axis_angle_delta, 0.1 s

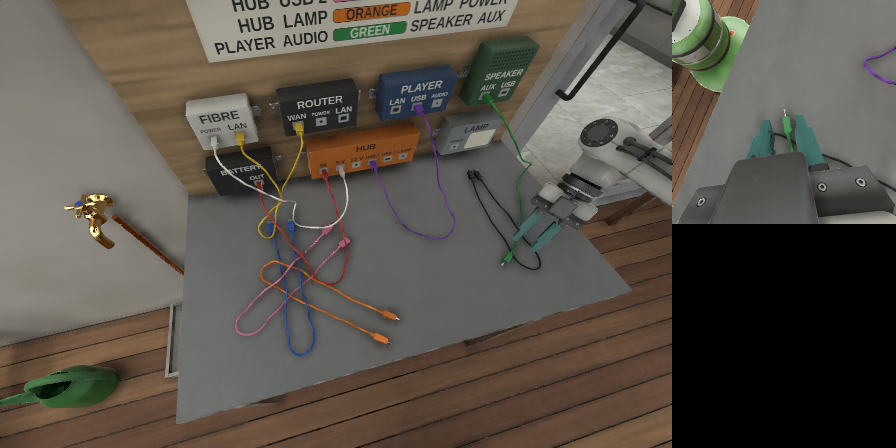R 695 -303 80, -28 47 -84, 86 51 0, 29. Base. Head -14 57. Camera 510 178 602, 53 -13 -84, -24 -97 0

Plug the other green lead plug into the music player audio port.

position: -0.1 0.0 -0.9; rotation: -0.50 0.09 -0.86 0.1; gripper: 2.0
base: 0.0 0.0 0.0
